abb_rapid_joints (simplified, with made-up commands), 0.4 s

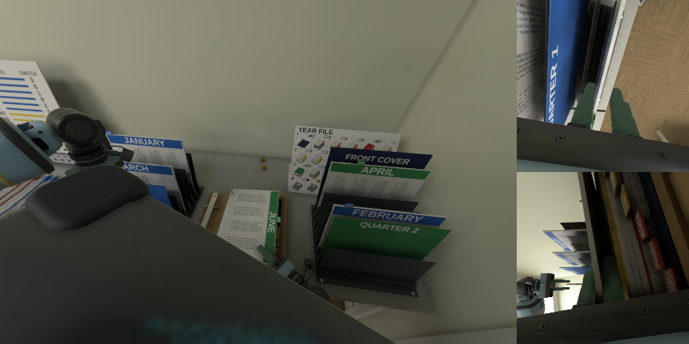R joints 11 1 -42 81 100 -32 -16, 321 156 65, 29 95 -7, 3 -8 -100, 5. L joints 111 116 -102 119 88 -98 -64, 177 563 259, -15 -5 -99, -91 -38 16, 21. Torso joints 503. Base. Head 30 45. Camera 103 41 681, 61 35 -71, 50 -87 0
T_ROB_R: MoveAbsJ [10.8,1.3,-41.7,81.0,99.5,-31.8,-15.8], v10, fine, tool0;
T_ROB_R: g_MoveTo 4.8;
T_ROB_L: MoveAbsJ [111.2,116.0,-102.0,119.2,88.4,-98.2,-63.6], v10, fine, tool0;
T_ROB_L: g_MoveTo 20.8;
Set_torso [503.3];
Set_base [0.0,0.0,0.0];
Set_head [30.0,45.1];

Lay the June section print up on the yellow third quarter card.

T_ROB_R: g_MoveTo 19.8;
T_ROB_L: MoveAbsJ [110.4,116.1,-103.8,119.3,87.4,-95.8,-63.7], v20, fine, tool0;
